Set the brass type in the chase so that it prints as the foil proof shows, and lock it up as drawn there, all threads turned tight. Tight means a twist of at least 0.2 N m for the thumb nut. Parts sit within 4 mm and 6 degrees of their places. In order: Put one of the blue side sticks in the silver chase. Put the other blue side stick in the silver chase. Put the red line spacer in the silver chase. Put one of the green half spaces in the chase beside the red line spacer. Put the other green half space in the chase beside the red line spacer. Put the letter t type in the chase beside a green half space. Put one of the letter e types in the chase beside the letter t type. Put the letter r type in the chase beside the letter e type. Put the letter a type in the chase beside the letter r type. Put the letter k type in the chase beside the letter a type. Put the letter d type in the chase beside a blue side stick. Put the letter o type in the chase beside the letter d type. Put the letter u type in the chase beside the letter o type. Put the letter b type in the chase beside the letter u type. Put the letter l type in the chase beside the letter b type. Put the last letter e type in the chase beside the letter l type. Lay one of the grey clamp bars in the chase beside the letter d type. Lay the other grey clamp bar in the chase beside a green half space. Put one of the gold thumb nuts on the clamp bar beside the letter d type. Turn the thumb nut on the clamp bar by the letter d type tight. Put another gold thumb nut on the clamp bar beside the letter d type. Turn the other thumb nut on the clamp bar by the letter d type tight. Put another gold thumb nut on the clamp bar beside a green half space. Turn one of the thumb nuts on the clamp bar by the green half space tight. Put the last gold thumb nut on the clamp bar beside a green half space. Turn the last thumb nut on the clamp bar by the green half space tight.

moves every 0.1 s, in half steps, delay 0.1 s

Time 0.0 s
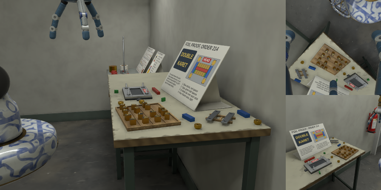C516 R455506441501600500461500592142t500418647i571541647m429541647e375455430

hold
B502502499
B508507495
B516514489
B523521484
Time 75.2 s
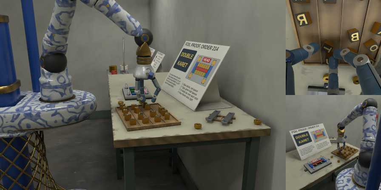C516 R501577511500600499403500525021t500462647i508504647m493504647e435466507

R496510495
R498510497
R500510500
R500512500
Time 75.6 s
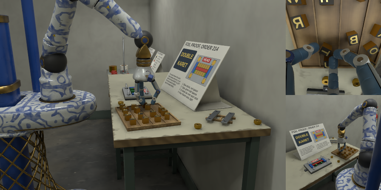C516 R500579510499600500403499526021t500462647i508504647m493504647e436467505

R500512500
R500510500
R500506500
R500504500
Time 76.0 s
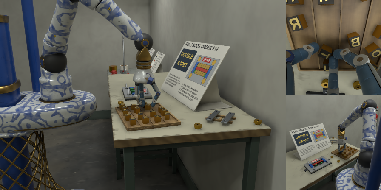C516 R500581510499600500403499526021t500462647i508504647m493504647e437468505

R501500504
R502500509
R503500508
Rm500500499
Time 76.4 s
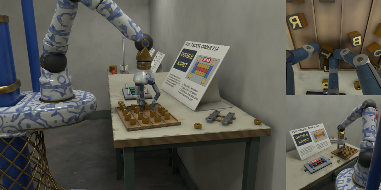C516 R501581511499600500403499526020t500462647i508504647m494504647e437468505

R501500502m499500499
Rm498500499
Rm497500500
hold
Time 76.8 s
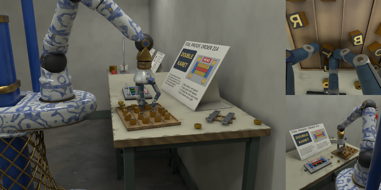C516 R501581512499600500403499526021t500462647i508504647m493504646e437468505

Rm498501502
Rt500506500m498501503
Rt500509500m500501503
hold
Rt500505500
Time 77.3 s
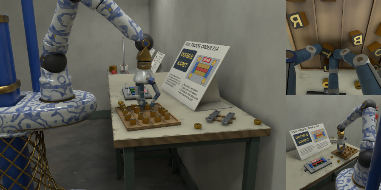C516 R501581512499600500403499526016t500469647i508504647m493504648e437468505

Rt500506499m500500499
Rt500508498i498499499m500499498
Rt500510498i497499499m498499498
Rt500510497i497498498m498499498
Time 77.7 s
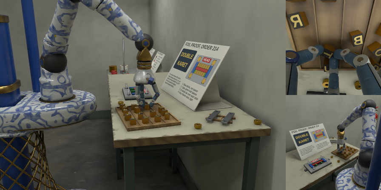C516 R501581512499600500403499526015t500472647i507506647m493506647e437468505

Rt500509496i496496497m499497497
Rt500507496i497493497m500494497
hold
hold
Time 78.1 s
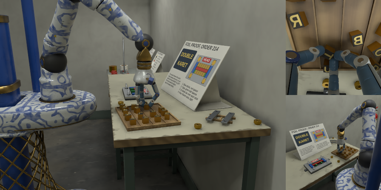C516 R501581512499600500403499526015t500473646i506506646m491505645e437468505

hold
R500482500
R500464503499504498500
R496442518499516498500
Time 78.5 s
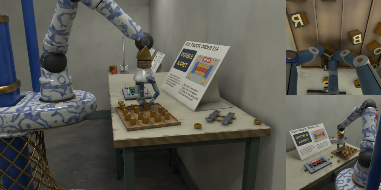C516 R501578512500600500404500527014t500472646i505506646m491505645e435467507

R494434538500530500500
R491450557500550500500
R488474573498568501500
R488490577498580501500
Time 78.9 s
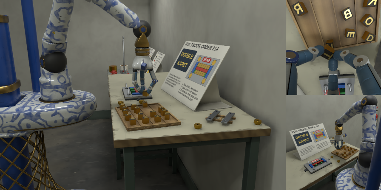C516 R499568521500600499414501552014t500472646i505505646m491505645e431462514

R487498575500584500500
R488500573502586499500
R490500569500588500500
R490500566500590500500
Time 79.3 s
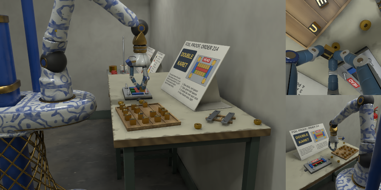C516 R497567537500600499461501592014t500472646i505505646m491505645e430460523

R489498564500590500500
R487498565502590499500
R487500565502592499500
R489500564500590500500
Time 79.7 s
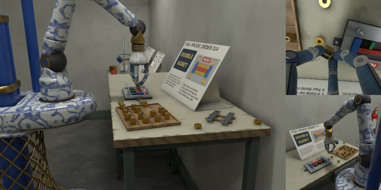C516 R494567551500600499525501597014t500472646i505505646m491505645e430459530

R490498569500590500500
R489498571500588500500
R489500571502584499500
R487502575502578499500
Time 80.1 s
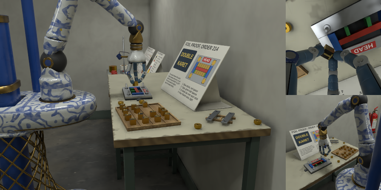C516 R492567568500600499583500556014t500472646i505505646m491505645e431459538

R486504577500572500500
R488512570500558500500
R491522554502540499500
R494528532502522499500
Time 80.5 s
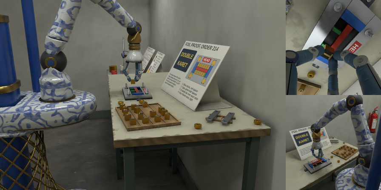C516 R489569581500600499598500519014t500472646i505505646m491505645e433460542

R498526514
R498516504
R500506500
hold
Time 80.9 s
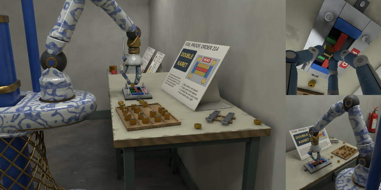C516 R489574584500600500599500513014t500472646i505505646m491505645e437462545

hold
R500498500503498500500
R496502498510490500500
R495508496516484501500e501498474
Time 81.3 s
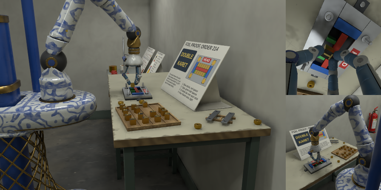C516 R489574584500600501599500515014t500472646i505505646m491505645e437462545

R498510497513488500500e506502478
R500510500
R500510500
R500510500
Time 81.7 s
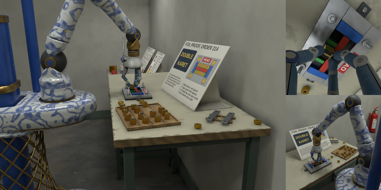C516 R488577584500600508598498521014t500472646i505505646m491505645e438462541

R502510499
R502508499
R500508500
R500506500
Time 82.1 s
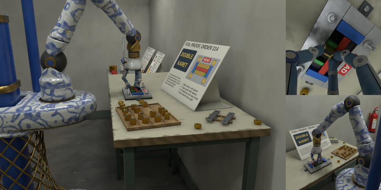C516 R489578584500600508598499521014t500472646i505505646m491505645e439463541

R500506503
hold
R499502506
R497500510
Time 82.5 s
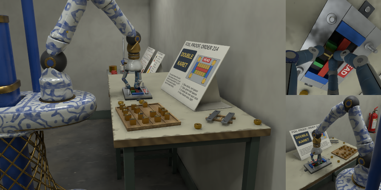C516 R489580584500600508598499521014t500472646i505505646m491505645e440464542

R497498512
R499498511
R499500511
R499500511
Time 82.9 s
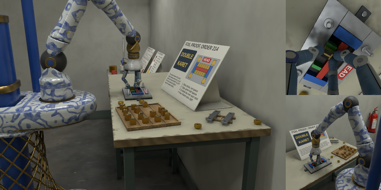C516 R488580587500600508598499521014t500472646i505505646m491505645e440464543

R500498513
R499498511
R499500511
R497500510
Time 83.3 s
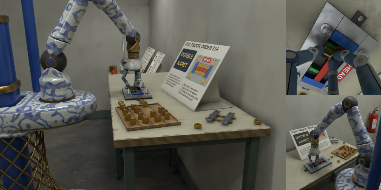C516 R488580590500600508598499521014t500472646i505505646m491505645e441464544

R499500506
R500500503
R501500502
hold
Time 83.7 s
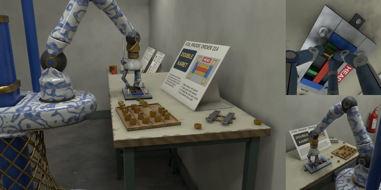C516 R488580591500600508598499521014t500472646i505505646m491505645e441464545

hold
Rt500494501i502498501m503499502
Rt500489500i504497501m508497500
Rt500485500i505496502m509498500
Rt500491499i503497500m508498499
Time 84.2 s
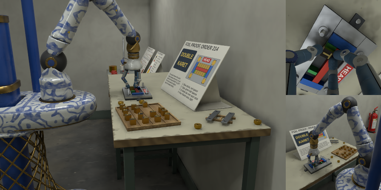C516 R488580591500600508598498521018t500465646i508504647m494503647e441464545

Rt500499500i499500499m501500499
Rt500504501i497501499m497501500
Rt500504501i496501499
Ri497501499m497501500
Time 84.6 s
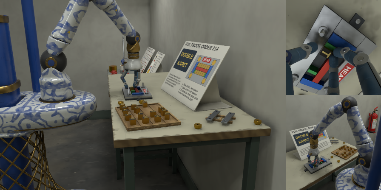C516 R488580591500600508598499521021t500461646i510503647m495504647e441464545

hold
hold
hold
hold
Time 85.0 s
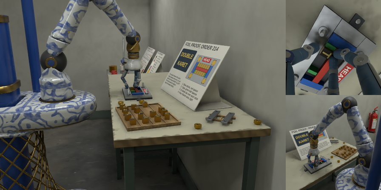C516 R488580591500600508598499521021t500463647i508504647m493504647e441464545

R502498499
R502492499i498499500
R502478499
R501464494i499500500
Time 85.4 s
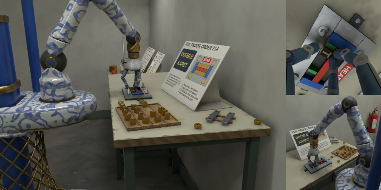C516 R488579590500600508598499521020t500463647i508504647m493504647e441464544

R502450470
R505442441498504501500
R506458410497506500500
R508482388496510501500
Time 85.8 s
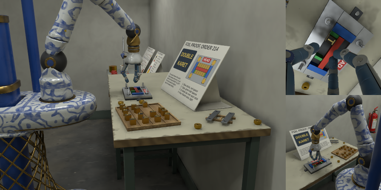C516 R489568582500600508598498520020t500463647i507504647m492504647e431459539

R509496377496512501500
R509500377496512501500
R509500377494514502500
R509500377494514502500
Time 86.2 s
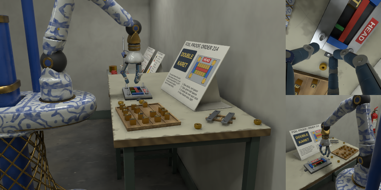C516 R490567556501600506599499512020t500463647i507504647m492504647e426458534

R511500376494514502500
R509500377493514500500
R510502379494512499500
R508506386496510501500
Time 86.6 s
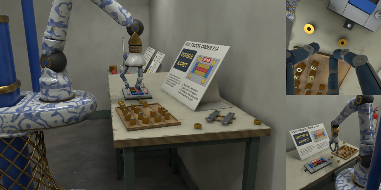C516 R492567530500600502600500501020t500463647i507504647m492504647e426458529

R507520407496508501500
R505534431
R502538463497502500500
R500532487
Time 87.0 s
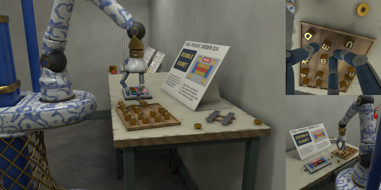C516 R493572512500600501600500497020t500463647i507504647m492504647e431460524

R502518499
R500506500
hold
hold
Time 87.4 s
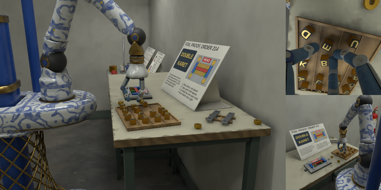C516 R494576511500600500600500497020t500463647i507504647m492504647e432461523

R501506502
R498512501
R498520501
R498522501500502500500e511506489
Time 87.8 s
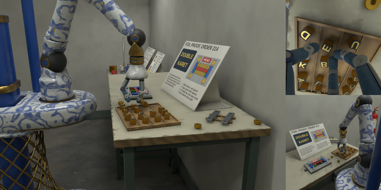C516 R493577511500600500600500497020t500463647i507504647m492504647e433461523

R500520500
R499514498
hold
hold
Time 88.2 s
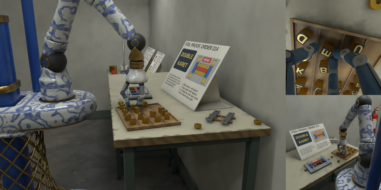C516 R493581511500600500600500496020t500463647i507504647m492504647e435462521

R500500500
hold
Rt500509500
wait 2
Rt500505500
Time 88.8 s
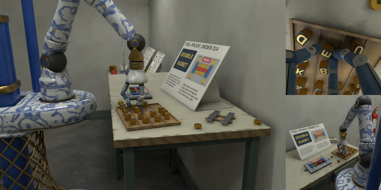C516 R493581512500600500600500496016t500469647i507504647m492504647e435462521

Rt500506499i500499499
Rt500508498i499498498m502498499
Rt500508497
Rt500508496i498496497m503496498
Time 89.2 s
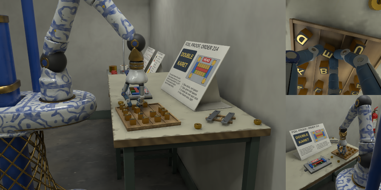C516 R493581511500600500600500496015t500472647i507505647m493505647e435462521

Ri498495498m503495498
Ri497493498m503493497
hold
hold
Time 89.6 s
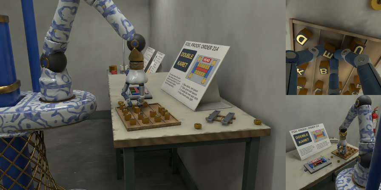C516 R493581512500600500600500496014t500472646i508505647m493505647e435462521

R500484500
R501464504
R497442520500498500500
R496432541
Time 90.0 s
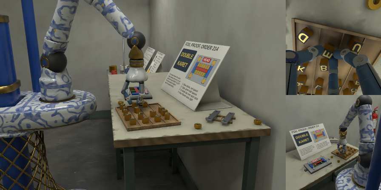C516 R493576512500600500600500496014t500472646i507504647m493504647e431460524

R496448574500496500500
R495474602500494500500
R492492614501492502500
R492498617501490502500
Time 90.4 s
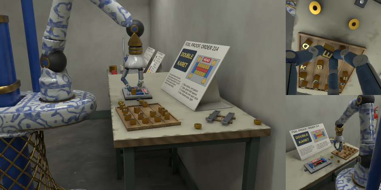C516 R492567529501600500600499499014t500472646i507504647m493504647e425457531

R492500617500490500500
R493500619500490500500
R493500619501490502500
R493500616503490500500
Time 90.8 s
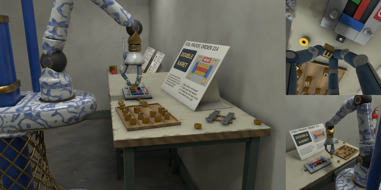C516 R491567555500600499600500507014t500472646i507504647m493504647e427458536

R494500613502492499500
R493502609502494499500
R494514590501496502500
R496526566501496502500
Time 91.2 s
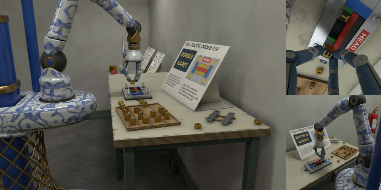C516 R489568578500600499599500512014t500472646i507504647m493504647e433460542

R498530537
R498526514
R498514501
R500504500502500499500
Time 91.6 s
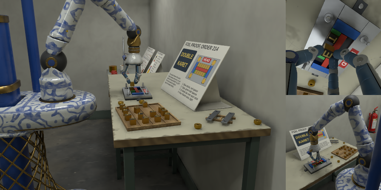C516 R489574585500600499599501513014t500472646i507504647m493504647e438463545

R500500500
hold
R499500498
R498502497502500496500
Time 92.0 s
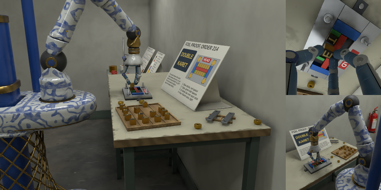C516 R489574585500600500599500513014t500472646i507504647m493504647e437462545

R496506495504502492500
R496508495
R499510498
R500512500
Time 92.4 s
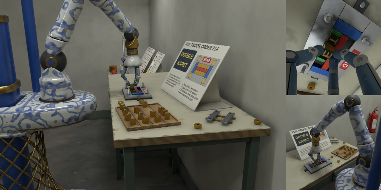C516 R488576584504600502599496512014t500472646i507504647m493504647e436462544

R500510500
R502508499502500499500
R503508500
R502508499
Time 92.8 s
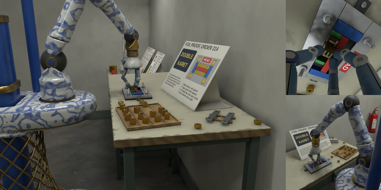C516 R489578584504600502599496512014t500472646i507504647m493504647e437462545

R500508500
R500508503
R499506506
R499502506
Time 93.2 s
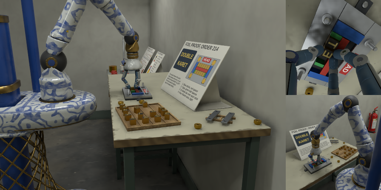C516 R489580585504600502599496512014t500472646i507504647m493504647e439463545

R500500503
hold
R500500500
R500500500
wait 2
Rt500491500i499500500m500499500
Rt500486500
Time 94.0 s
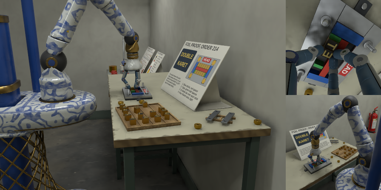C516 R489580585504600502599496512014t500471646i507504647m493504647e439463545

Rt500483500
Rt500493500
Rt500502501m501500500
Rt500506501
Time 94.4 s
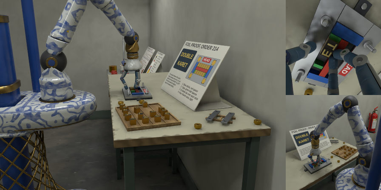C516 R489580586504600502599496512025t500456646i507504647m493504647e439463545

hold
Rt500503500
hold
hold
R502498499
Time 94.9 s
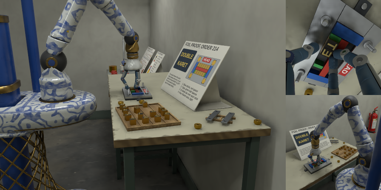C516 R489580585504600502599496512020t500463647i507504647m493504647e439463545

R503494500
R503480500
R502464496
R508448474500506500500
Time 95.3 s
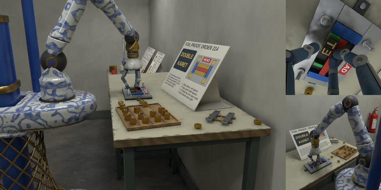C516 R489577585504600502599496512020t500463647i507504647m493504647e437462545

R518440451500512500500
R529458422500522503500
R536482402500532503500
R538496392500538503500e503500468
